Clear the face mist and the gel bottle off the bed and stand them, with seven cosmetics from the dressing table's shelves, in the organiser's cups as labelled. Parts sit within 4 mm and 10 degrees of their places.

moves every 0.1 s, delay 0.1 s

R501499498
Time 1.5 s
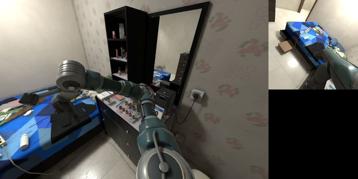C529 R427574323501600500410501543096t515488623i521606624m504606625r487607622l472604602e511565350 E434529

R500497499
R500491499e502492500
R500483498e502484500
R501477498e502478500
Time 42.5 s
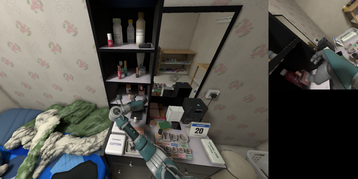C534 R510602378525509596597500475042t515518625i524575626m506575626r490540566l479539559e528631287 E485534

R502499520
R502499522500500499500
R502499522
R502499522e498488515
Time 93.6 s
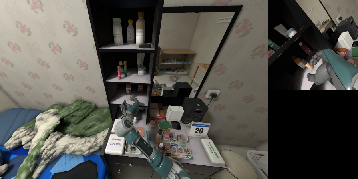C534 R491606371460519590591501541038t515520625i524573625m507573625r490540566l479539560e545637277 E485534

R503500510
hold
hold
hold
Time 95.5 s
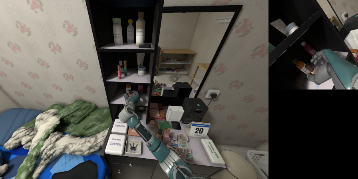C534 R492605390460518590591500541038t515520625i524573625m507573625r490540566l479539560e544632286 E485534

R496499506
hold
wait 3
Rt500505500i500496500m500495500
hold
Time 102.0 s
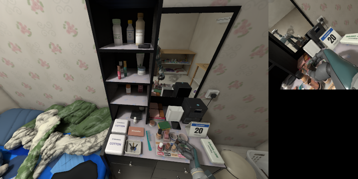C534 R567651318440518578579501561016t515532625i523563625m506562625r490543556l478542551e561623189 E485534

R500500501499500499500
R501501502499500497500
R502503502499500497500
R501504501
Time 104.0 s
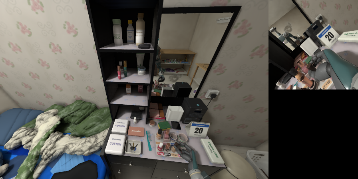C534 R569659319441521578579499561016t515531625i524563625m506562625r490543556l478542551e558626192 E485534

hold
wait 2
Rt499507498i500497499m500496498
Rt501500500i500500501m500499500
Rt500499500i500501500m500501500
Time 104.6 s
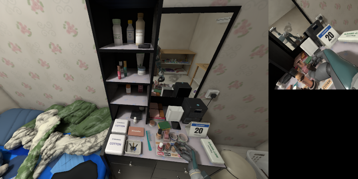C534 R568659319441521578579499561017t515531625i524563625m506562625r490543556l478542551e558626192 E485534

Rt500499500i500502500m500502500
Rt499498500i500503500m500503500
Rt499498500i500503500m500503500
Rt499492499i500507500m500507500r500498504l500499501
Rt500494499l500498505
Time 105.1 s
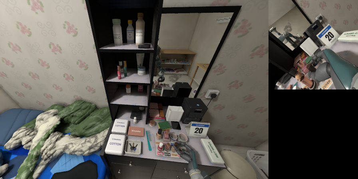C534 R568659319441521578579499561023t515528625i524566625m506565625r490543556l478542551e558626191 E485534

Ri500504500r500498507l500499504
Rl500499503
Rm500501500r500500503l500500502
Rr500500502
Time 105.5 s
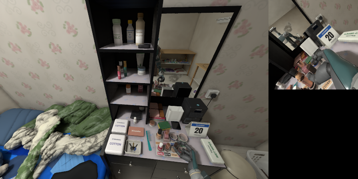C534 R568659319441521578579499561034t515522624i524571625m506571625r490541563l478540555e558626191 E485534

Rr500500502l500500502
hold
Rr500500502l501500502
R502498496t500498500i500502500m500502500
R507494490
R512489483l500499501
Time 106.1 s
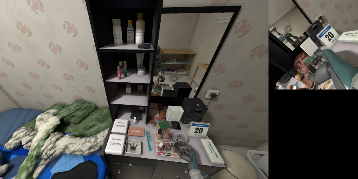C534 R569658318441521578579499561035t515522624i524572625m506572625r490541566l479540558e558626191 E485534

R516486478
R518483477
R517481478
R511478484
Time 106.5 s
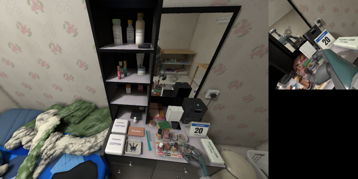C534 R576653310441521578579499561038t515521624i524573625m506573625r490541566l479539559e561619184 E485534

R503477494
R490475508501501500500
R477473521501502500500
R466471530501502501500
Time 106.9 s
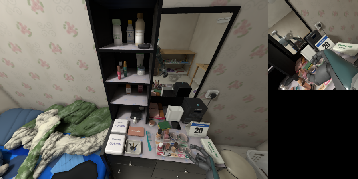C534 R577643307441520578580499560038t515521624i524573625m506573625r490541566l478539559e564612179 E485534

R459471534501502501500
R455471535501503501500e522514528
R453470534501503501500
R452470532501502501500
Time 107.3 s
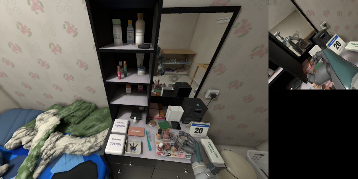C534 R561630321444518581582499557038t515521624i524573625m506573625r490541566l478539559e573616187 E485534

R451470530501502501500
R451469528501503501500e496535555
R450468527501503501500e486536560
R450467525501502500500
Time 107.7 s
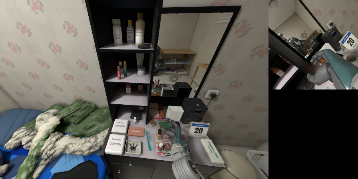C534 R540616335447516583584500554038t515520624i524573625m506573625r490541566l478539559e576629208 E485534

R451466523501502500500
R451465520501503501500
R450463518501503501500e451517565
R449462517501502501500e468504577
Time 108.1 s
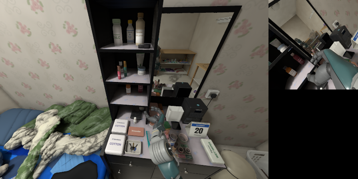C534 R519602345450514586586499550038t515520624i524573625m506573625r490541566l478539559e558643235 E485534

R451461515501502501500e478491585
R452459513501502501500e478480586
R452458512501502501500e474470584
R453456511501503501500e464466571
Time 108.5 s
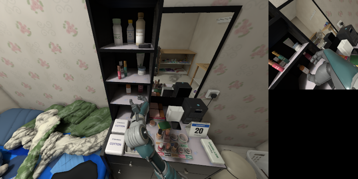C534 R498585352453512588588500547038t515520624i524573625m506573625r490541566l478539559e546640270 E485534

R455455510502503501500e451468552
R458454510502502500500e447469536
R463456513501502500500e451468528
R474463518e465470522
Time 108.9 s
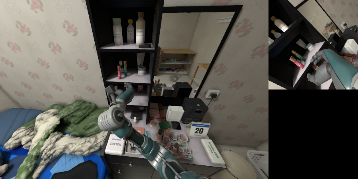C534 R479566358458510590590500543038t515520624i524573625m506573625r490541566l478539559e527626294 E485534

R488475524501501501500e483478517
R500486525e497487512
R506494521e504493508
R506498514
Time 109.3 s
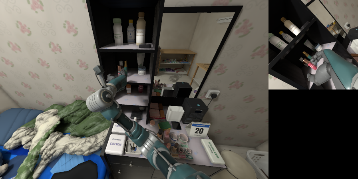C534 R473554368459509591591500541038t515520624i524573625m506573625r490541566l478539559e518616302 E485534

hold
hold
hold
hold
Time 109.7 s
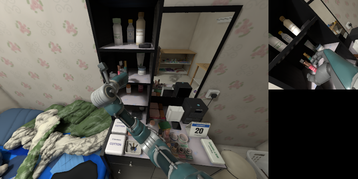C534 R474554372459509591591500541038t515520624i524573625m506573625r490541566l478539559e519615303 E485534

hold
R499499497
hold
hold
hold
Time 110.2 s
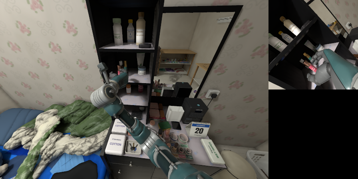C534 R474554372459508591591500541038t515520624i524573625m506573625r490541566l478539559e519615303 E485534

R502499505
R504499513e510493508
R504499518e517487514
R504499520500501500500e518485516
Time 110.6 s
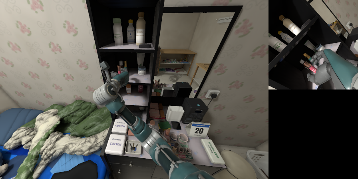C534 R476554376459508591591500541038t515520624i524573625m506573625r490541566l478539559e521614304 E485534

R501499521e515485514
R498499521e508488510
R496499518e501492506
R495499513e498494504
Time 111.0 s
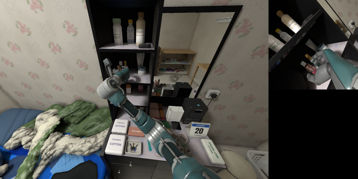C534 R476554386460509591592501540038t515520624i524573625m506573625r490541566l478539559e526608310 E485534

R496499506e498497502
R498499501
hold
hold
Rt500502500i500498500m500498500
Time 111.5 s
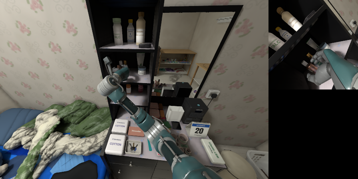C534 R475553389460509591592501540038t515520624i524573625m506573625r490541566l478539559e526606311 E485534

Rt500504500i500495500m500495500
hold
Rt500504500i500495500m500495500
Ri500495500m500495500
Rt500503500i500495500m500495500
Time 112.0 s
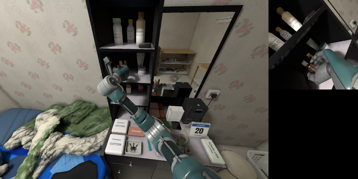C534 R475553389460509591592501540029t515524624i524568625m506568625r490541566l478539559e526606311 E485534

Rt500503500i500495500m500495500
Rt500503500i500495500m500495500
Rt500503500i500495500m500495500
Rt500501500i500495500m500499500
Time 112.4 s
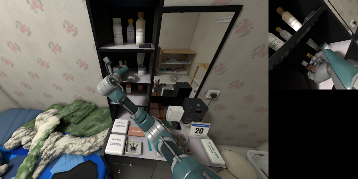C534 R475553389460509591592501540020t515527624i524562625m506563625r490541566l478539559e526606311 E485534

Rt500499500i500495500m500501500
Rt500504499i499499499m500498499
Rt501510498i499498498m500495498r500500498l500501498
Rt501515497i499496498m500493498r500500497l501500497
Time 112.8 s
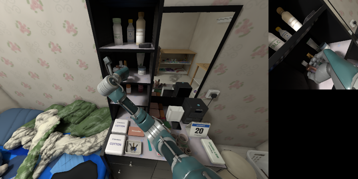C534 R475553389460509591592501540019t515526624i524559626m506562625r490541566l478539559e526606311 E485534

Rl501501497
Ri499493499m499493498r500500497l501501497
Ri499493498m499493497r500500497
Rl500500498
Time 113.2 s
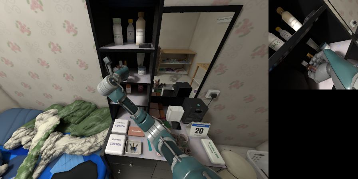C534 R475553389460509591592501540016t516529624i524560626m507561626r490541563l479540556e526606311 E485534

Rr500500497l500500498
hold
R499499498t501513496r499500497l500501498
R499496498502500501500e504498502
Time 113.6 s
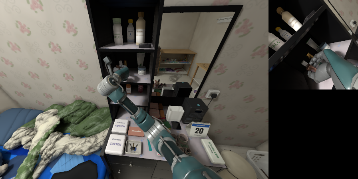C534 R475553389460509591592501540016t515529624i524559625m506560625r491541559l479540554e526606311 E485534

R499494497504500501500e508495504
R502495489503500501500r500501498l500501499e512497503
R504498479e510501500
R502499470e505506497
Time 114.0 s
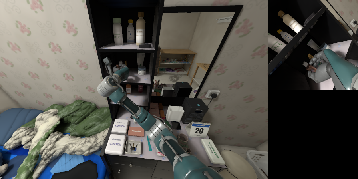C534 R476552387460505591592500540016t515529624i524559625m506560625r490541557l478541552e529605312 E485534

R497499465e499507496
R492499463r500502499l500500499
R490501464
R495505467
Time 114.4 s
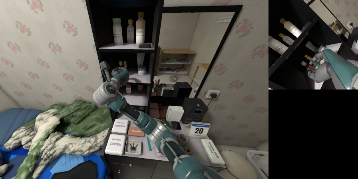C534 R475552373460505591592500540016t515529624i524559625m506560625r490542556l478542551e528607311 E485534

R505509471
R522518477500499500500
R539526483500498500500e539530478
R550531489500498500500e552534470
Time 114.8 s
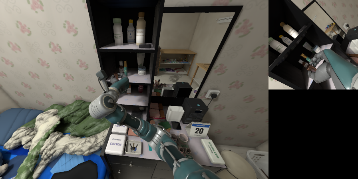C534 R478556361459505591591500541016t515529624i524559625m506560625r490543555l478542550e531614306 E485534

R555533492500498500500e562528466
R556534494500498499500e571519462
R556534495500498499500e576509457
R556533494500498500500e578499451
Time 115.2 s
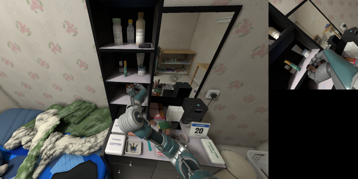C534 R501571357456505590590500544016t515529624i524559625m506560625r490543555l478542550e556626291 E485534

R556533493500498500500e578487445
R554532493e575476443
R552532492499498500500
R547529491499498499500e560455449
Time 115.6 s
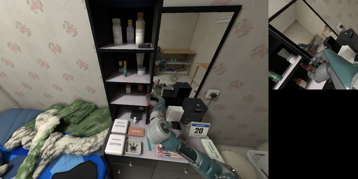C534 R525585355453505588588500547016t515529624i524559625m506560625r490543555l478542550e589621268 E485534

R541526491500498499500
R538526491500498500500e525476449
R539528488499498500500e505499433
R543530485499498499500e488514423
